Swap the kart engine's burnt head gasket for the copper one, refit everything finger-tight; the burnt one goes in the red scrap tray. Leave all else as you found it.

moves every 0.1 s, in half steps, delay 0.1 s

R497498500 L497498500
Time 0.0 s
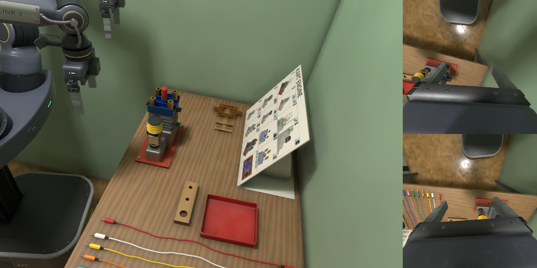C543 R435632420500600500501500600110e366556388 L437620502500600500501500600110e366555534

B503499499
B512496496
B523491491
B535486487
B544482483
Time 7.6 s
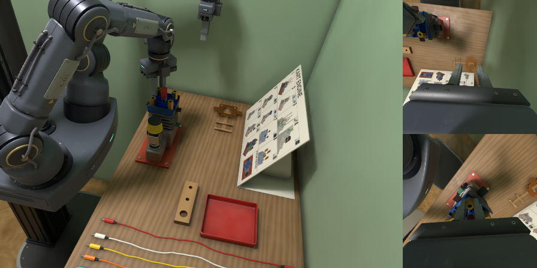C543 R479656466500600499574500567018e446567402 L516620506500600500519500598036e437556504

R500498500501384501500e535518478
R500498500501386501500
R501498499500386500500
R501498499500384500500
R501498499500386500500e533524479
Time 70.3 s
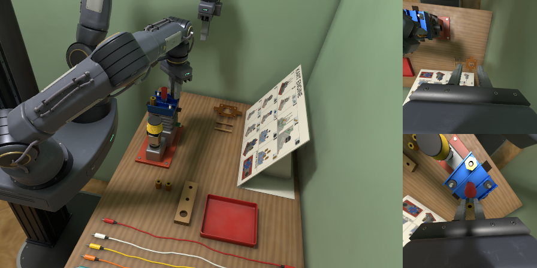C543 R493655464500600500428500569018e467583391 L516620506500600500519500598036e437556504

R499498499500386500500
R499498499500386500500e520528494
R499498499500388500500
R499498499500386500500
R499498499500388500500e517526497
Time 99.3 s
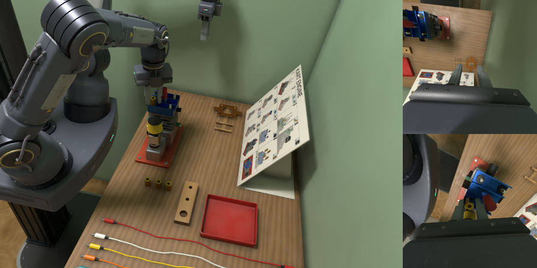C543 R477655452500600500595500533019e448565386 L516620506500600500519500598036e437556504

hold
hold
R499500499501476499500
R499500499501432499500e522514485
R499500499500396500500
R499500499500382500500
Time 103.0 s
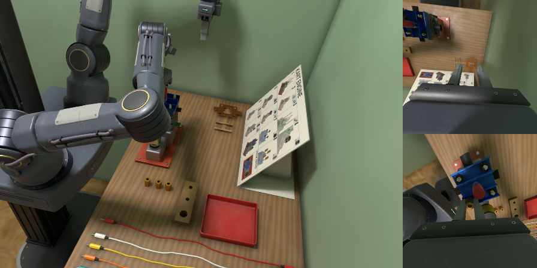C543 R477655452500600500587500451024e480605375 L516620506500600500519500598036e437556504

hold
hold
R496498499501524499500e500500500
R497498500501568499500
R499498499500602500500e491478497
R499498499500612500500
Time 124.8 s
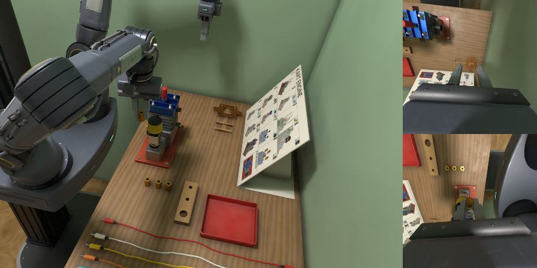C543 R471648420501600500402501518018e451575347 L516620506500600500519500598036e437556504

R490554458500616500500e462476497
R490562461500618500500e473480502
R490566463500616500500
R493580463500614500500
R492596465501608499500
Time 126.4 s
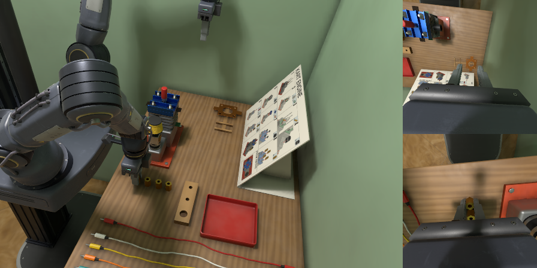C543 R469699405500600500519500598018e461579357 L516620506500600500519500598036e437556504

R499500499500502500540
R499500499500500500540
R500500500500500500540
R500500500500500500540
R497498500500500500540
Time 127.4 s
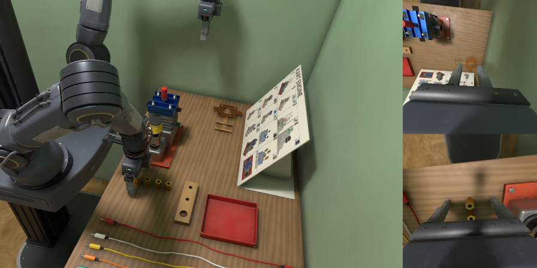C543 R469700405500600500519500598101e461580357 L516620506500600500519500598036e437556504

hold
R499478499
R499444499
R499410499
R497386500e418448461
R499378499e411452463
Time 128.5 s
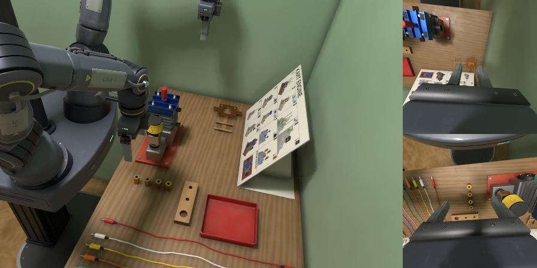C543 R469658406501600500519500598101e432563348 L516620506500600500519500598036e437556504

R529422583
R534434598
R536450608
R535470615
R532486618e576530591
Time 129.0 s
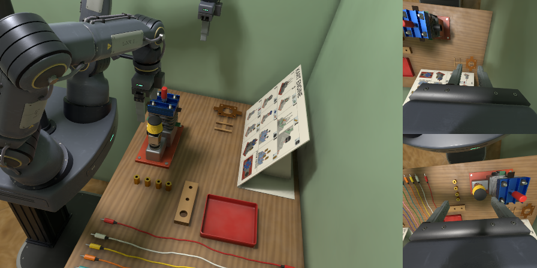C543 R477639427500600500519500598101e442564359 L516620506500600500519500598036e437556504

R529496618e568534594
R524506600
R519520576
R511540549
R506564525
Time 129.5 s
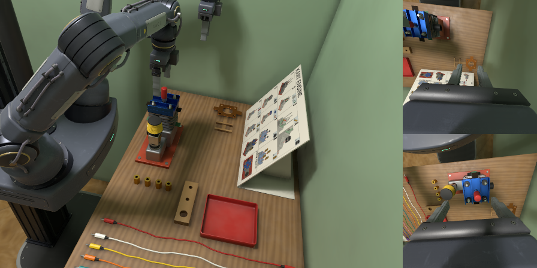C543 R484639454499600499519501598101e457571382 L516620506500600500519500598036e437556504

R502574507
R500576500e523524505
R499564499e521522504
R496554499e519520504
R497538497
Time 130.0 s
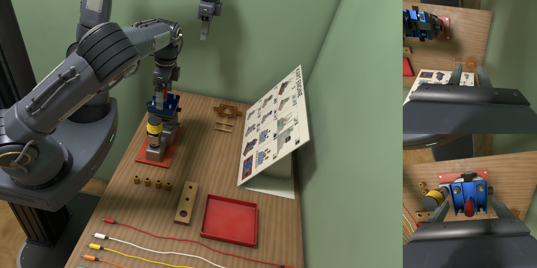C543 R485657458500600500519500598101e463577386 L516620506500600500519500598036e437556504

hold
R499502499
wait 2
R499498499500500500460
R497498497500500500460
R497500497500500500460
hold
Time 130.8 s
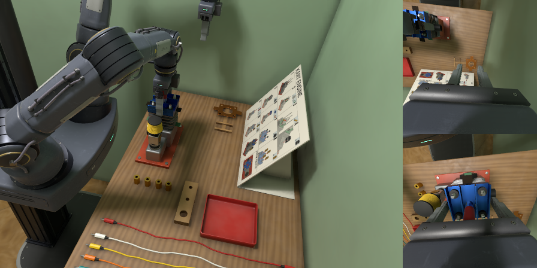C543 R485662458500600500519500598101e464579387 L516620506500600500519500598036e437556504

R499498499500500500460
R497498500501500499460
R497498500501500499490
R499498499500500500490
R499488499500500500490
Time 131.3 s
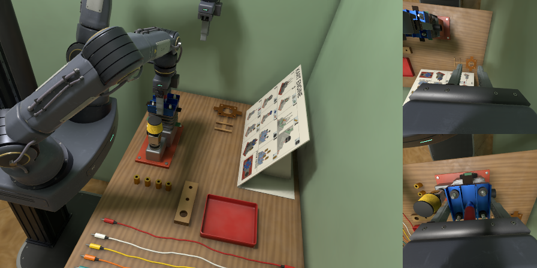C543 R485662458500600500519500598088e464579386 L516620506500600500519500598036e437556504

R499472499
R496454499
R496446499
R497442497
R497444494
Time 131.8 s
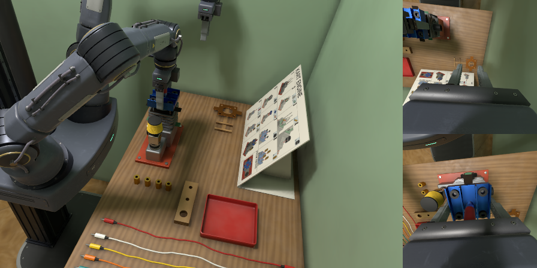C543 R485655458500600500519500598088e462576386 L516620506500600500519500598036e437556504

R492452485
R486466468
R480478445e482482450 L491508480
R475488424 L480524445
R469494410 L469540413
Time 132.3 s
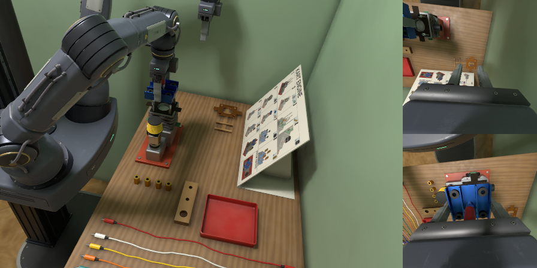C543 R483645452500600500519500598088e457571379 L515621505500600500519500598036e437556504

R467496406 L462550395
R466498405 L458556387
R469498408e443482430 L460556385
R467496406e436482431 L460556385
R467496406 L460556385
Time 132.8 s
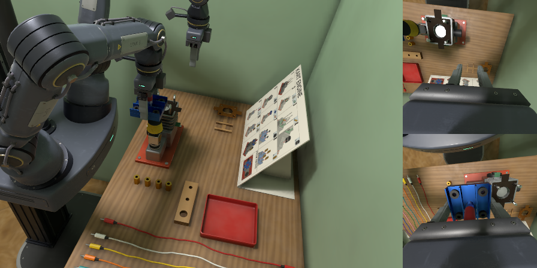C543 R475645428500600500519500598088e444565359 L507634479500600501519499598036e435555503

R466496405 L464562398
R466496405 L471574420
R467496406 L480580451
R468496409 L489580476
R468496409 L496570493
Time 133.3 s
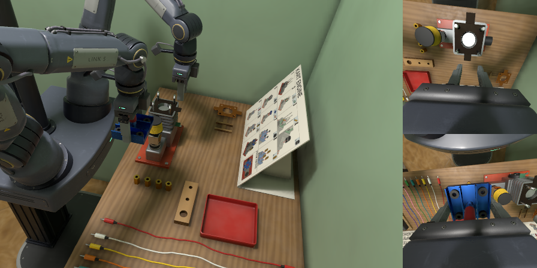C543 R467645404500600500519500598088e421559347 L499652456500600501519499598036e444555496

R468496409 L497558500
R471496417 L499538501
R477496437 L499516501
R485496458
hold
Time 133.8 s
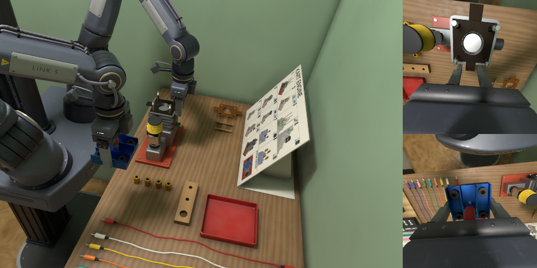C543 R460645382500600500519499598088e395555352 L499665455500600501519499598036e451557492

hold
R499496501
hold
hold
hold
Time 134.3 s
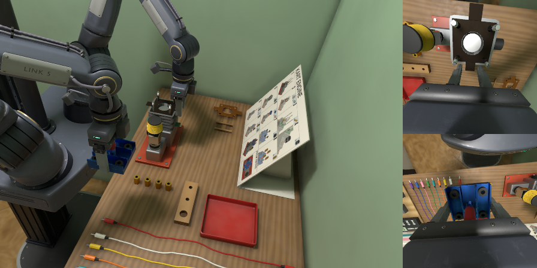C543 R460645380500600500519500598088e393555353 L499665455500600500519500598036e451557492

R497498503 L499500501
L500500503
hold
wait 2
L497498500500500500464
hold
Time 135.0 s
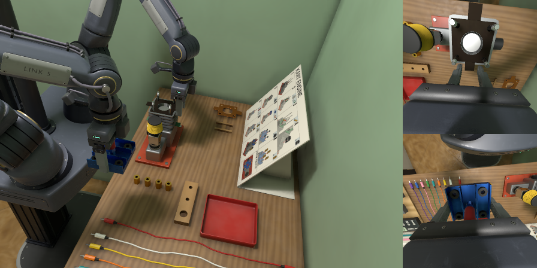C543 R460645380500600500519500598088e393555353 L499665455500600500519500598036e451557492

hold
hold
hold
hold
L499490501
L499472501
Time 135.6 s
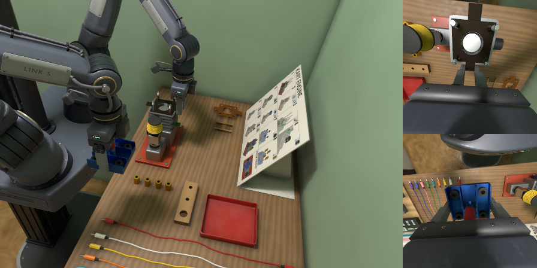C543 R460645380500600500519500598088e393555353 L499665455500600500519500598021e451557492

L497454500
L497448500
L500446497500504500500
L501446493500510500500
L508454477500528500500
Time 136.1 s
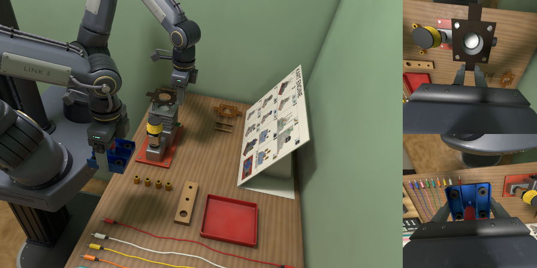C543 R459645380500600500519500598088e393555353 L499653455500600500521500598021e445556495

L514470459500552500500
L521488437500578500500
L529496420500598500500
L533498410500610500500
L533498407500616500500
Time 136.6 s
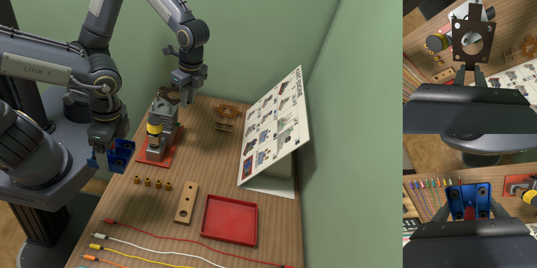C543 R460645380500600500519500598088e393555353 L505648440500600500574500567021e451557491

L534498406500618500500
L534500408500616500500
L534502408499614499500
L534506406499618499500
L535516401500618500500
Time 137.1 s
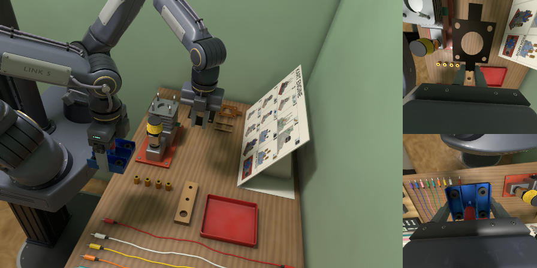C543 R460645380500600500519500598088e393555353 L514648416500600500595500469021e469565478

L537534400500616500500
L535554401499608499500
L534570411499592499500
L531584414499582499500
R499496501 L530594418499576499500
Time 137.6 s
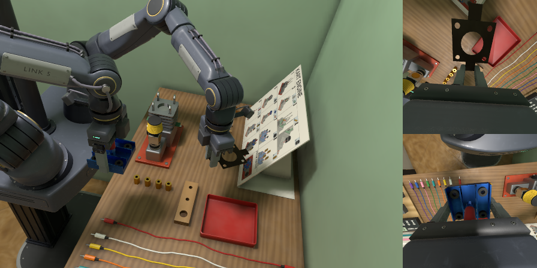C543 R460645380500600500519500598088e393555353 L524661391499600501531501405021e485583459

L526600431499564499500
L520606444499552499500
L514602461497536497500
L507582481498518496500
L503550497
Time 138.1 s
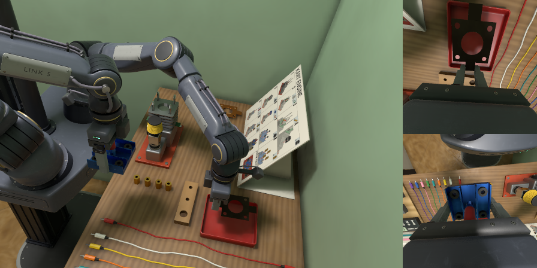C543 R460645380500600500519500598088e393555353 L530687376499600500485500401021e491607442

L499520501
hold
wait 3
L499498504
hold
L500498503
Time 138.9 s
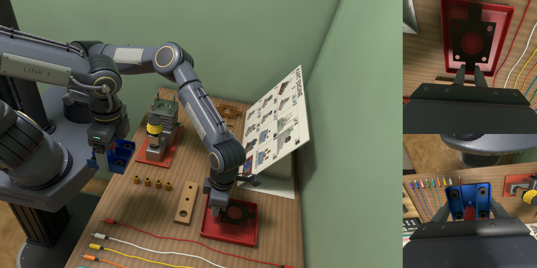C543 R460645380500600500519500598088e393555353 L530692376500600500484500401021e492610441

hold
hold
hold
L497518503
L497536503
L499546501
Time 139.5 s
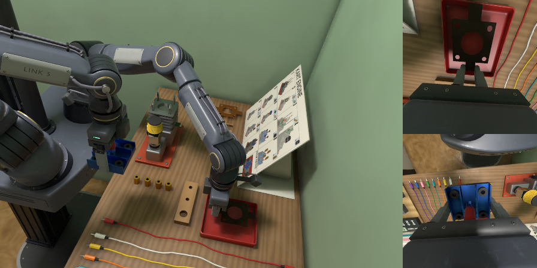C543 R460645380500600500519500598088e393555353 L530693376501600500485500401021e492611441

L500536503
L499522501
hold
hold
L499498501500500500515
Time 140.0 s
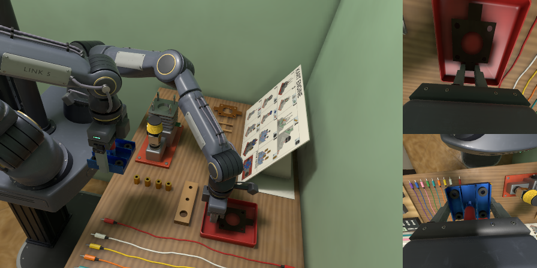C543 R460645380500600500519500598088e393555353 L530701376500600500485500401021e492615440

hold
hold
hold
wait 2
L499492501
L499458501
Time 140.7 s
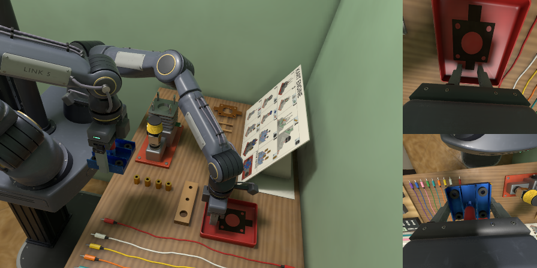C543 R460645380500600500519500598088e393555353 L530701376500600500485500401036e492615440

L499422504
L500404514500492500500
L501410531500480500500
L509430558500462500500
L512456583499444501500
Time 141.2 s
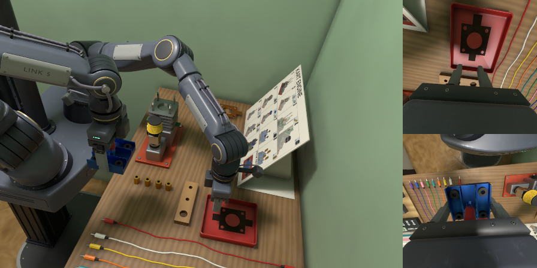C543 R460645380500600500519500598088e393555353 L530683379501600500491500400036e491604444

L516478608499428501500
L518488624500416500500
L520492634500410500500
L520492634500410500500
L521494632501410501500
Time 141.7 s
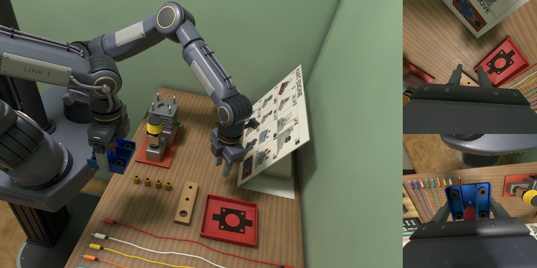C543 R460645380500600500519500598088e393555353 L535677406501600500553499415036e490589464

L524496629501410501500
L526498629500410500500
L529500629500410500500
L535500632500408500500
L538502629500410500500
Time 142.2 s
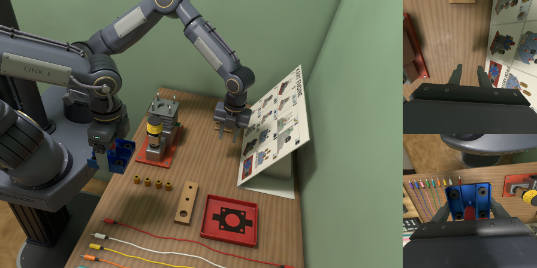C543 R460645380500600500519500598088e393555353 L541676440501600500598500481036e485581481

L541504629500410500500
L541506626500410500500
L545506625500412500500
L545508622500412500500
L546510626500410500500
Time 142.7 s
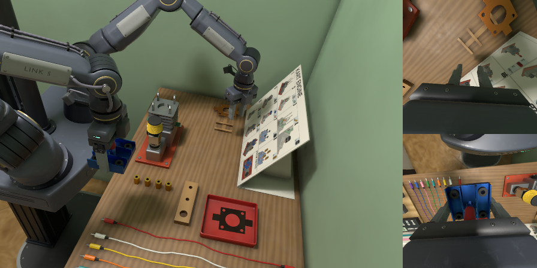C543 R460645380500600500519500598088e393555353 L552678472500600500582500557036e485582491

L545512622500414500500
L538522605500426500500
L528536581501442499500
L516546548501466499500
L506548522501484499500
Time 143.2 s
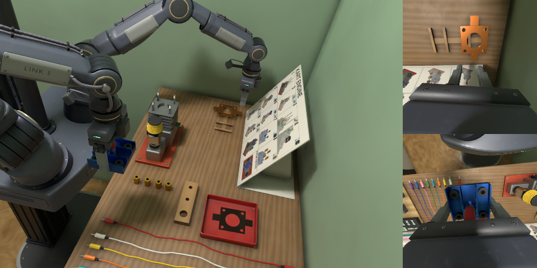C543 R460645380500600500519500598088e393555353 L563683501500600500525500597036e491593498

L502532507
hold
L499498499
L497498497
L497502497
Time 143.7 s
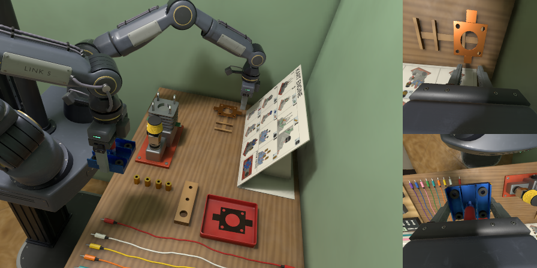C543 R460645380500600500519500598088e393555353 L564690504500600500518500598036e493597498

L497520494
L494538492
L494548492
L496540496
L496526499
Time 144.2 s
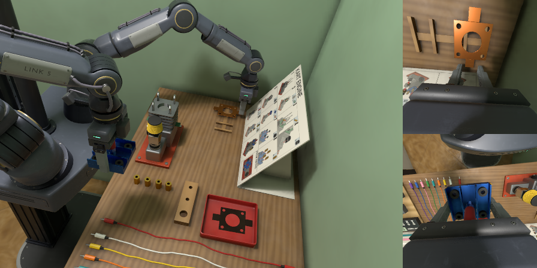C543 R460645380500600500519500598088e393555353 L563697502500600500519500598036e495600498

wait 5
L499498499
hold
hold
L499498499500502500464
hold
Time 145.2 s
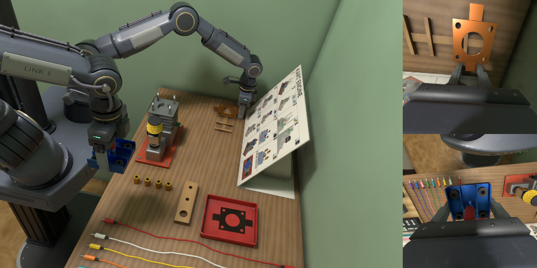C543 R460645380500600500519500598088e393555353 L563701502500600500519500598036e496602498

L499498499500500500500
hold
hold
hold
hold
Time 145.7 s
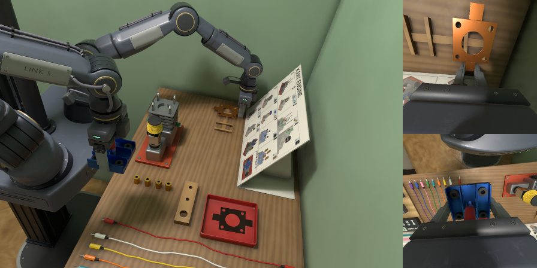C543 R460645380500600500519500598088e393555353 L563701502500600500519500598021e496602498

hold
L494482497
L491454495
L483422489
L471398481
L457392470e449420499
L442398459
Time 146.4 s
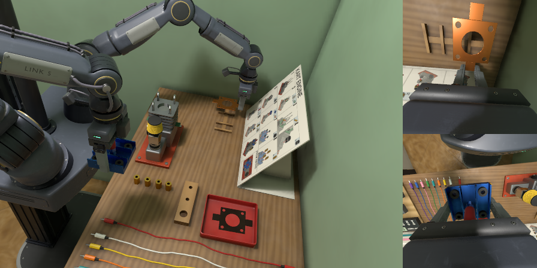C543 R460645380500600500519500598088e393555353 L560687500501600500519500598021e490591497

L432404453
L426406447
L423412447
L422416446
L419426443
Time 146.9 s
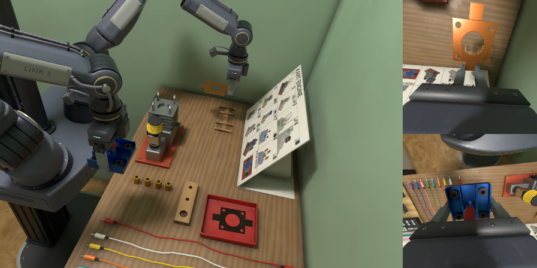C543 R460645380500600500519500598088e393555353 L544662488501600500519499598021e472570496

L409434436
L405454432
L402472429
L399486429
L399494429
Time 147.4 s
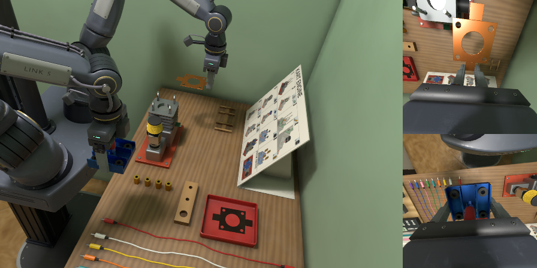C543 R460645380500600500519500598088e393555353 L521648471501600500519499598021e452558496

L406500433
L428506448
L452518466
L474532481
L487532493
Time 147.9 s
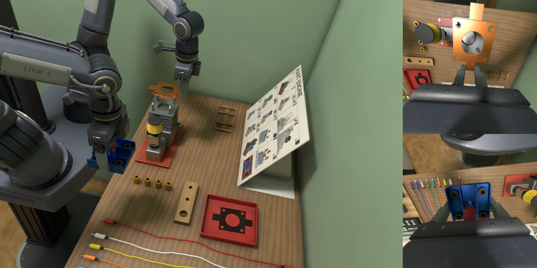C543 R460645380500600500519500598088e393555353 L500649456501600501519499598021e443555497

hold
L497502500
hold
hold
L500500500
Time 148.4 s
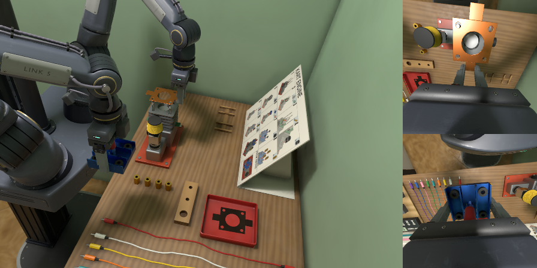C543 R460645380500600500519500598088e393555353 L499654455500600500519500598021e444556496

L499502499500498500500
L499508499
L497514500
L499518501
L499516501
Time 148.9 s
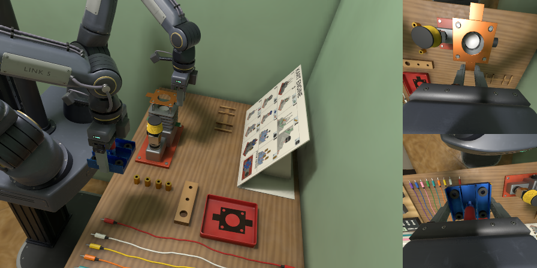C543 R460645380500600500519500598088e393555353 L499656455500600500518500598021e446556495

L499508501
hold
hold
L497512500
L497526500
L499534501
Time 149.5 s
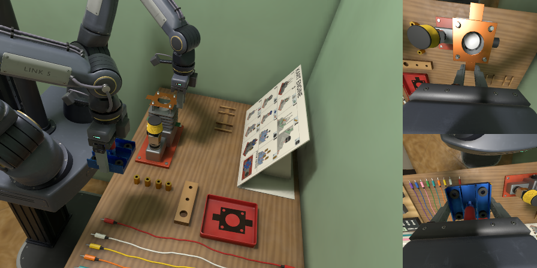C543 R460645380500600500519500598088e393555353 L499659455500600500518500598021e447556494

L499530501
L497518500
L497506500
hold
hold
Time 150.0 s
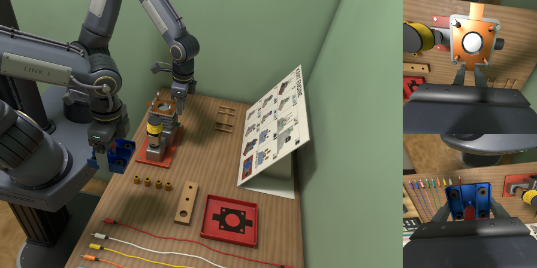C543 R460645380500600500519500598088e393555353 L499665455500600500518500598021e451557492

L497498500500500500515
hold
hold
hold
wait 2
R503496514 L499482501
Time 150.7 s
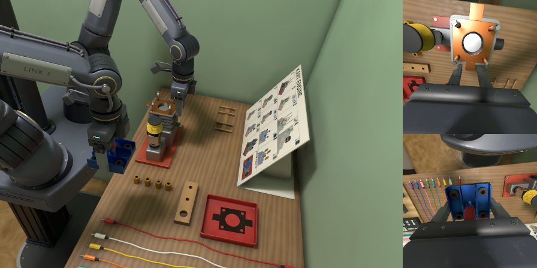C543 R460645380500600500519500598088e393555353 L499665455500600500518500598036e451557492

R510496537 L499452501
R517496563 L500426506
R525496581 L502412513
R530496591 L505416532
R530496594 L509432558
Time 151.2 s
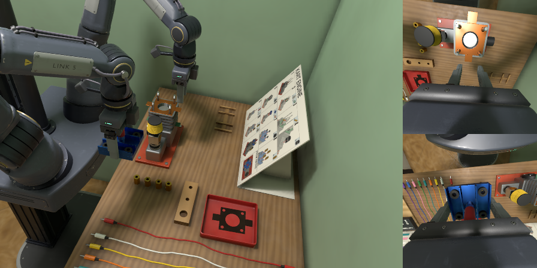C543 R464645394500600500519500598088e406557347 L500649457501600500518500598036e443555496

R528496595e613524505 L512448583
R527496594 L517454601
R528496593 L520454613
R528494593 L520454618
R527496591 L520456613500502500500
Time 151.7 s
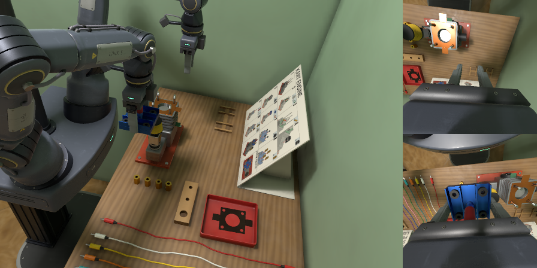C543 R472645418500600499519501598088e435562351 L504636481500600500518500598036e433555504

R528496593 L520454613
R530496591e566526567 L517460599
R528494593e562528572 L512468577
R528496590 L506482547
R525496584 L502492518
